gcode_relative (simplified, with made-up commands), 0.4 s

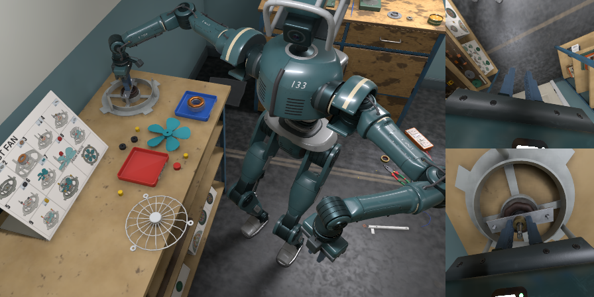R 265 -692 67, 0 0 -100, 78 63 0, 25. L 429 366 149, 0 0 -100, 20 98 0, 20. Base. Camera 903 475 1065, -48 -45 -75, -67 74 -2

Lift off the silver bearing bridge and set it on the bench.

T1 G91 G1 X-0.1 Y0.0 Z16.1 A0.0 B0.0 C0.0 S0.0
